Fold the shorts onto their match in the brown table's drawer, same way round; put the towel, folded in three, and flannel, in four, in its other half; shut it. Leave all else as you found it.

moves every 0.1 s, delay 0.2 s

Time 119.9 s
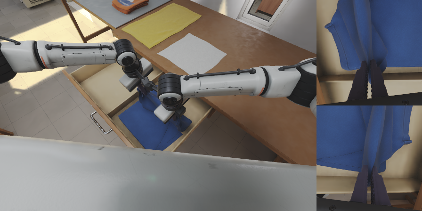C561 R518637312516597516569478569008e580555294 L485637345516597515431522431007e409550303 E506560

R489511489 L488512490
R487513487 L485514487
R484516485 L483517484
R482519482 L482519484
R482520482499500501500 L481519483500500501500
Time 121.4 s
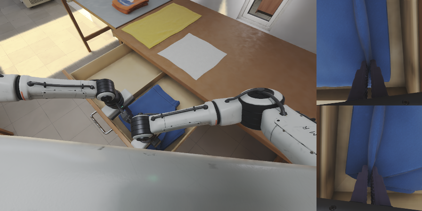C561 R495661291512599511569484570008e560574288 L463661323512599511430516430008e394559290 E506560

R499501498
R500501499499500501500 L499501499
R500501499
hold
hold
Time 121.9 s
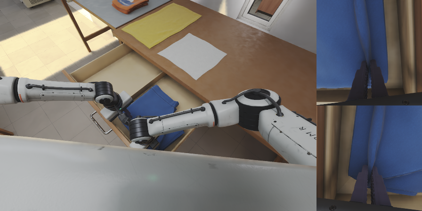C561 R495662290511599511570484570008e559574288 L462662323512599512430517430008e393559290 E506560

R498500497498500501500 L496501497498500502500
R496500494 L494501494497500503500
R494501493498500502500 L493501494498500503500
R494501494498500502500 L493501494498500503500e500496502
R496501495497500502500 L494501495
R497501497 L496501497498500502500
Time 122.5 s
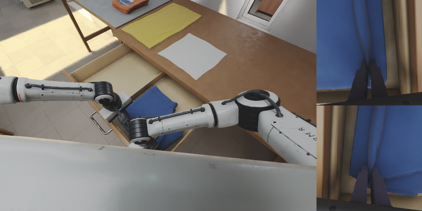C560 R493661288509599509570487570008e559575288 L460662320509599509430512430008e393558290 E506560

R498500498499500501500
hold
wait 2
L500500500500500500500
hold
hold
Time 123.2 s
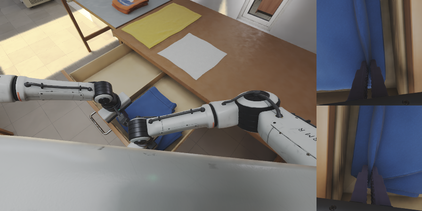C561 R492661287508599507570489571008e559575288 L459662319508599507430511430008e393558290 E506560

hold
R500501500499500501517 L499501500500500501517
L498501499499500502500
R500500499499500501500 L498499498
R499497498498500501500 L497497498498500502500
R497494497498501502500 L498493498498500502500
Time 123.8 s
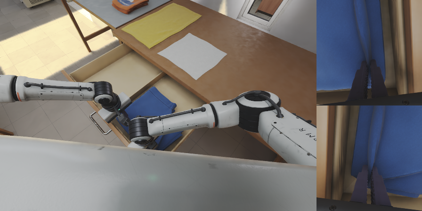C561 R492661287507600507570490571008e560575288 L459661319507600507430510429012e393558290 E506560

R497491498499501502500 L498491498
R498488499499500501500 L499488498499500501500
R498484499 L499484498
R499478500 L500478500
R501473501500500500504 L501473502500500500504
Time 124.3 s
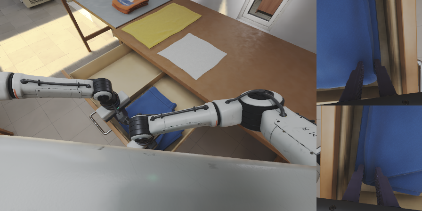C561 R491657285505600504571494571025e561573289 L458657318504600504430506429025e392555291 E506560

R503467503 L504467503
R505463504500500500505 L505463504500500500505
R507461507e507478510 L507461506
R508461508 L508461507
R507465508 L508465507
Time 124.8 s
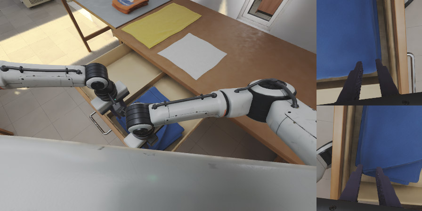C561 R492640287504600504571494571030e564565293 L459640319504600505430506429030e390547291 E506560

R507471507 L507471506e504484506
R506479505 L506479505e504488505
R503487502 L503487503
R501494502 L501494501
hold
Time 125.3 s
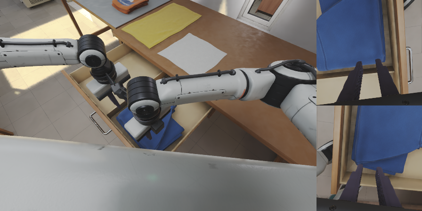C561 R496624290504600504571494571030e567558295 L463624323504600505430506429030e391541293 E506560

R500500500
hold
R501500500 L500500500500500500497
R504497505500498500500 L496500498500500500497
R507493511500496500503 L490500495
R512489518499494500500 L483501491501500499496
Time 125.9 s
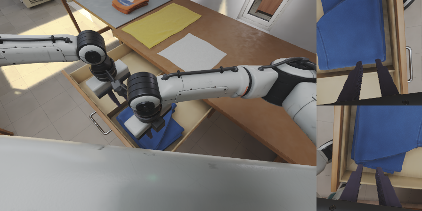C561 R496622291504600504570494571030e568557296 L462623322504600504430506429026e391541293 E506560

R517485525499493500504 L478501488502500498490
R520484529499491500500 L475501487502500498500
R521484530500490500506 L475501487501500498494
R522485531500491500500 L476501487501500498500
R522486531499491500500 L477501488501500499497
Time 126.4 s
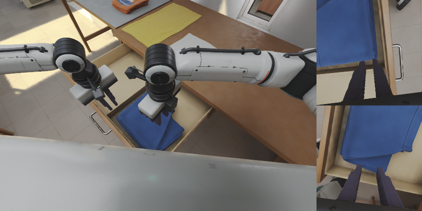C561 R505615304503600504558495581036e578551296 L451623316507599507430510429011e379540281 E506560

R522488531499490500500 L478502489502500499500
R522488532499490500503 L479503489502500498500
R522489532500490500500 L478505489502500497500
R522491532500490500500 L479507489503500497500
R523492532500490501500 L479512489503500497500
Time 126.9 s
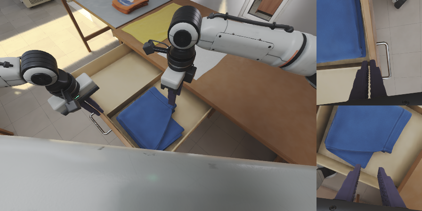C561 R517608322502600502543497590039e586545294 L438625310511599511430516430005e369539265 E506560

R523492533499490501503 L480517490503500497500
R523493533499490500500 L484520492503500496500
R523494533500490500500 L489522495504500496500
R523495533500490500500 L495525498504500496500
R523496532500490500503e497492502 L500526501504500496500
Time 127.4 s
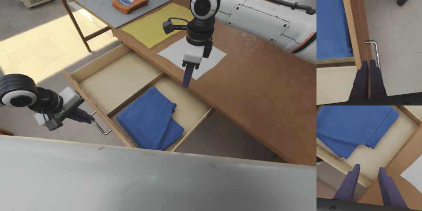C561 R530604340501600500525500597042e589542294 L429634305518597517432525431005e364538250 E506560

R519497528500491500500e496492502 L502525503504500496500
R515498523501493500500 L502523502503500497500
R511499516501495500500 L502517502502500498500
R507499510500497500500 L502511501502500498500
R503500505 L501505500
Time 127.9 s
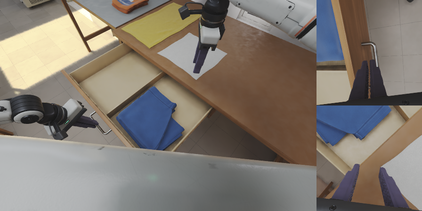C561 R539602353500600500510500599045e586539295 L430646306524594523433533433005e365541252 E506560

hold
R500500500501500499500
hold
hold
L503500504
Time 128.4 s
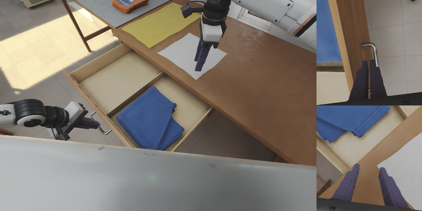C561 R540602354501600500509500600045e586538295 L430647306525594524434534433005e365541252 E506560

L507500508
L509500509e504502513
L508501509e504501513
L510500511501500500500
L512500512501500499500
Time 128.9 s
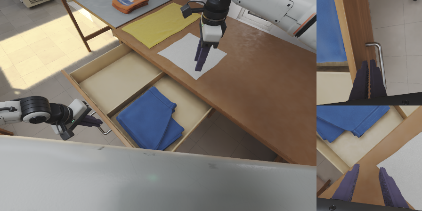C561 R540602354501600500509500600045e586539295 L433648310525594524434534433005e366542257 E506560

L515500514502500498500
L515500515502500498500
L518499518502500498500
L522499522502500497500
L525499525503500497500
